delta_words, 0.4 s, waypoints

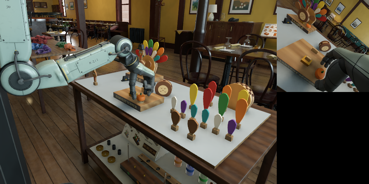R 16 336 806, 1 100 -2, 75 1 67, 59, tips 20 16 149, 31 95 150, 8 95 150, -13 50 75. Base. Camera 420, 0 38 93, 100 -1 0

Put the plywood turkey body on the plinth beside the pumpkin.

R up 63 open 1t500500500i500501500m500500500r500499505 B500500500
